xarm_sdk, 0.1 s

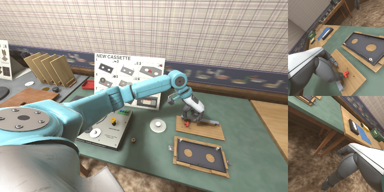R 302 -365 765, -13 0 -99, 99 0 -13, 96, tips 15 -12 123, 21 106 124, 4 106 125. L 583 144 813, 1 0 -100, -39 92 0, 16, tips 15 -25 124, 15 -68 125, 7 -44 74. Base. Head 44 41. Camera 168 59 1275, 54 52 -66, 70 -72 0
right.set_servo_cartesian([301.6, -365.0, 764.7, -172.4, 0.0, 90.1])
right.set_gripper_position(850)
right.move_thumb(15.0, -12.0, 123.1)
right.move_index(21.2, 105.6, 124.3)
right.move_middle(4.0, 106.3, 125.3)
left.set_servo_cartesian([583.5, 144.4, 812.8, -179.8, 0.5, -156.8])
left.set_gripper_position(138)
left.move_thumb(14.6, -25.5, 124.4)
left.move_index(14.9, -68.1, 125.1)
left.move_middle(6.5, -43.9, 74.4)
base.move(0.0, 0.0, 0.0)
head.move(44.3, 41.4)

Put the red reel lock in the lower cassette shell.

right.set_servo_cartesian([301.7, -365.1, 764.7, -172.4, 0.0, 90.1])
left.set_servo_cartesian([584.1, 151.4, 797.7, -179.9, 0.0, -157.7])
left.set_gripper_position(140)
left.move_thumb(14.7, -25.2, 124.4)
left.move_index(14.8, -68.4, 125.1)
left.move_middle(6.5, -43.9, 73.9)
base.move(-0.1, 0.1, 0.0)
head.move(44.2, 41.4)
